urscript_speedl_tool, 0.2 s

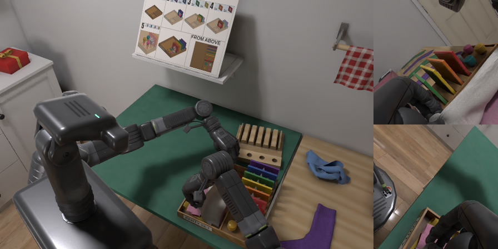R 15 863 554, 22 97 -12, -85 25 45, 0, tips 14 44 122, 22 55 125, 4 55 125, -12 51 122, -28 52 109. L 130 868 740, 21 94 -26, -58 33 74, 0, tips 16 -45 123, 22 -57 126, 4 -56 124, -13 -51 122, -28 -53 109. Base. Camera 956, -2 67 74, 100 3 0

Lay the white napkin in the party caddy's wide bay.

speedl(in_tool([-0.001, 0.031, 0.020, 0.00, 0.00, 0.00]), a=5) # right
rq_move(255) # right
set_thumb([0.000, 0.000, 0.000]) # right
set_index([0.000, 0.000, 0.000]) # right
set_middle([0.000, 0.000, 0.000]) # right
set_ring([0.000, 0.000, 0.000]) # right
set_little([0.000, 0.000, 0.000]) # right
speedl(in_tool([0.014, 0.039, 0.013, -0.01, -0.05, -0.17]), a=5) # left
rq_move(255) # left
set_thumb([0.000, 0.000, 0.000]) # left
set_index([0.000, 0.000, 0.000]) # left
set_middle([0.000, 0.000, 0.000]) # left
set_ring([0.000, 0.000, 0.000]) # left
set_little([0.000, 0.000, 0.000]) # left
set_base([0.000, 0.000, 0.00])
